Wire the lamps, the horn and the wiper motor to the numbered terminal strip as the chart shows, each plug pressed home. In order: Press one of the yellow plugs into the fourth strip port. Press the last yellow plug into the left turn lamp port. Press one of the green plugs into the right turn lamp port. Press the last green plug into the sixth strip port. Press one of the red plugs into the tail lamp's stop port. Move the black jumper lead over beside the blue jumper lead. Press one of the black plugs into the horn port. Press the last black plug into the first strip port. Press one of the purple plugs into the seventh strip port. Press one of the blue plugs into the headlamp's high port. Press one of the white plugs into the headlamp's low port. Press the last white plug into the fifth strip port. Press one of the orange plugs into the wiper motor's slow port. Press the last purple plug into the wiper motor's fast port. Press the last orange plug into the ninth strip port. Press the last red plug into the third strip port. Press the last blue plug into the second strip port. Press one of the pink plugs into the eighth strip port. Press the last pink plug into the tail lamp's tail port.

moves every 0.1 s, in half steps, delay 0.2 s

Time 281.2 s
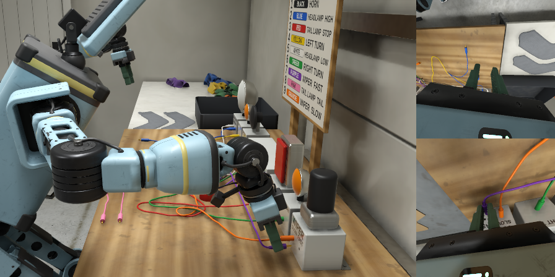C517 R540623454535594504490500600010e446573431 L423579682526597496517500599026e346566705

R501498498499500504500
R503496497499500508500
R504494495498500510500
R504494495499500508500
R501496496498500506500
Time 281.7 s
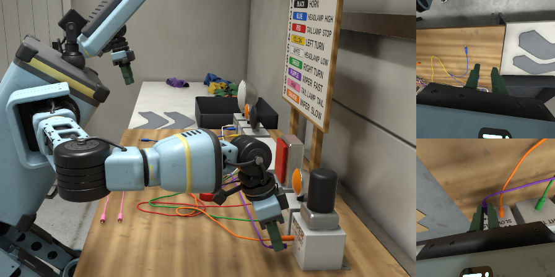C517 R541623454531595504490499600010e448572432 L422579682526597496517500599026e346566705

hold
hold
hold
hold
hold
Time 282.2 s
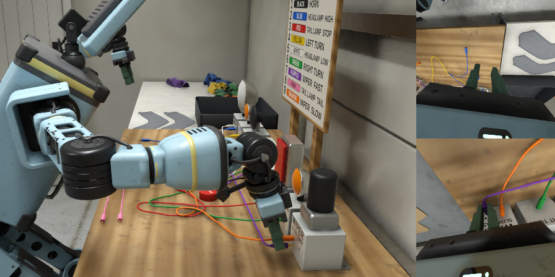C517 R541622454528596503491500600010e450572433 L423579682526597496517500599026e346566705

hold
hold
hold
R503500491
R508498484
R510500489
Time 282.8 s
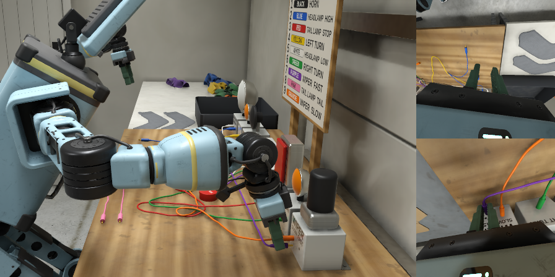C517 R541622454528596503491500600010e450572433 L423579682526597496517500599026e346566705

R511504493
R511506498
R511504498
R513502498
R515500499
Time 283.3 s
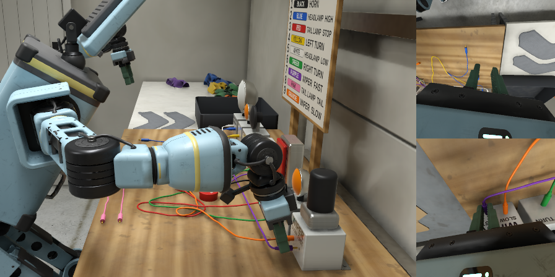C517 R543622452528596503491500600010e452572434 L423579682526597496517500599026e346566705

R519498501
R523498500
R525500501
R530500500
hold
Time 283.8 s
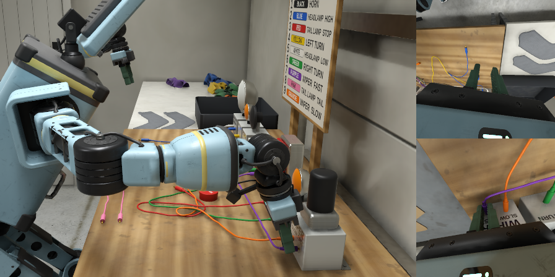C517 R546623452526596503490500600010e456571436 L422579682526597496517500599026e346566705

R522498499
hold
hold
R525500501
R528502500
hold
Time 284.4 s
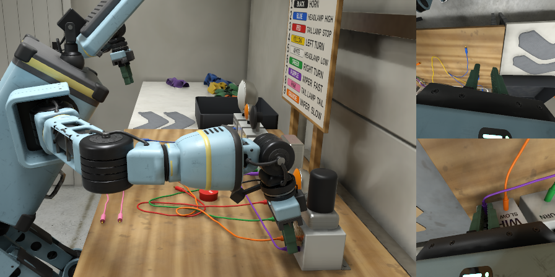C517 R547623452525597503490500600010e458571438 L422579682526597496517500599026e346566705

R523502500
hold
hold
R525502501
R528502500
hold
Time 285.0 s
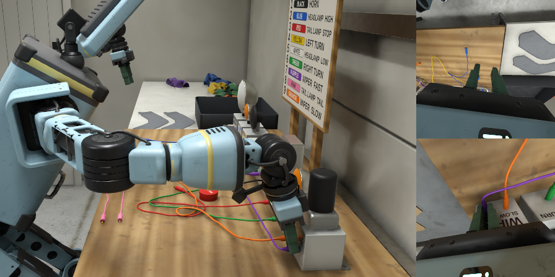C517 R548623452525597503490500600010e458571438 L422579682526597496517500599026e346566705

hold
R511502500
R499502497
R496502499
hold
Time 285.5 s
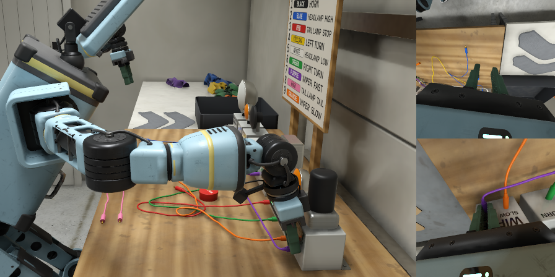C517 R549623452526597503490500600010e458571438 L422579682526597496517500599026e346566705

hold
R498500499500500500510
R498500499500500500509
hold
hold
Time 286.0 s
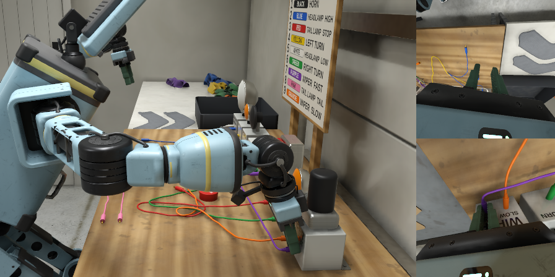C517 R549623452528596503491500600016e457571437 L423579682526597496517500599026e346566705

hold
R497492501
R496482501500498500500
R492466505500496500500
R486450514500494500507
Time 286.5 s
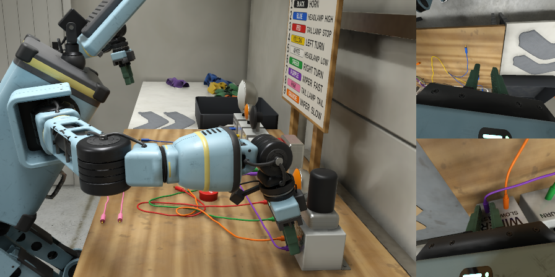C517 R548622452528596503491500600019e456571436 L423579682526597496517500599026e346566705

R476436530500486500500
R469426544500480500500
R458426561500472500500
R450436578500464500500
R444454588500460500500
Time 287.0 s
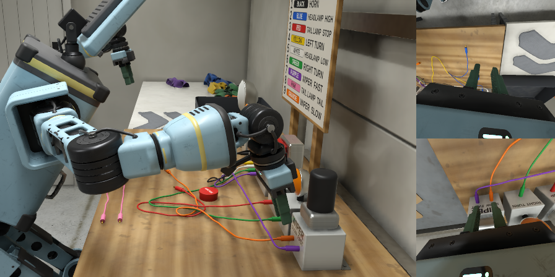C517 R542606460528596506478500598026e454569435 L423579682526597496517500599026e346566705

R441468596501456498500
R438484601503454499500
R435496606502452501500
R435502606500452500500e507490505 Le500502500
R435502608500450500500
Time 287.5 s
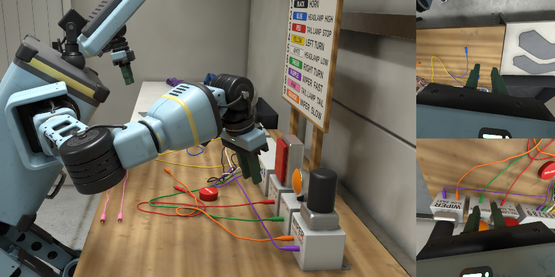C517 R526596484525595517442500582026e452569434 L423579682526597496517500599026e346566705

R433500607502450501500
R432502609502450501500
R432502609503452499500
R433500607502452501500
R433502607502450501500e544476537
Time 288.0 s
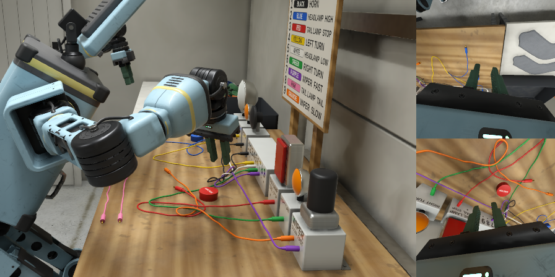C517 R508596513516595527412501548026e456566437 L423579682526597496517500599026e346567705

R433502607502450501500
R434502604502452501500
R434506604504452501500
R434514604504454501500
R438526601502456501500e555486578
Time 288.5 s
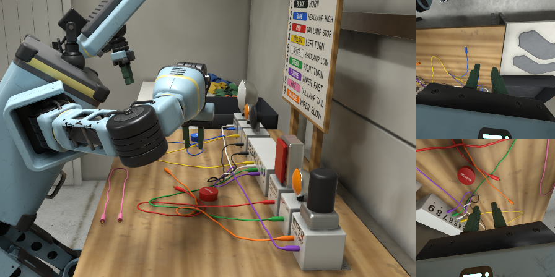C517 R490597541502595532400500504026e469561448 L423579682526597496517500599026e346567705

R442542594502456501500
R445554586502460501500
R453560576502466501500
R462556563503472499500
R474542542503480499500
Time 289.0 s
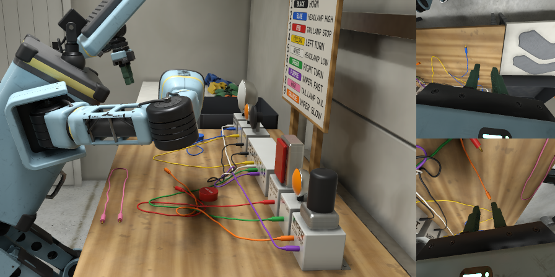C517 R474607567488594531406500465026e484560470 L423579682526597496517500599026e346567705

R482528525500488500500
R491512512500494500500
hold
R502500501
hold
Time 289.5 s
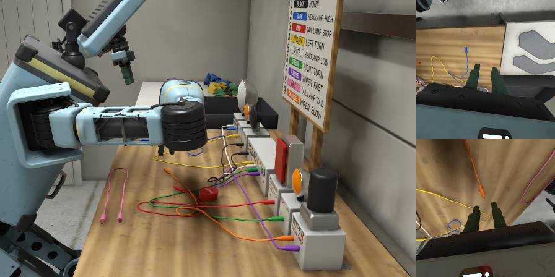C517 R468615575484594530412500452026e489565482 L423579682526597496517500599026e346567705

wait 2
R500512500e500500500
R503526499500498500500e500504500
R504542499
R506552500500496500500
R504550499
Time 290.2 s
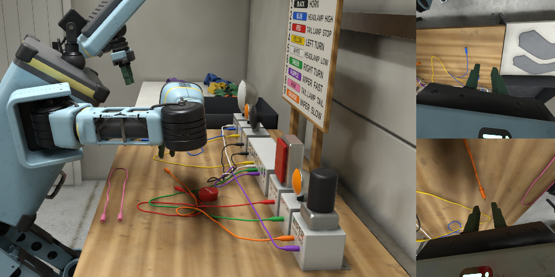C517 R469618575484594530412500452026e489565482 L422579682526597496517500599026e346567705

R503540499
R500530500
R500520500
R500510500
hold
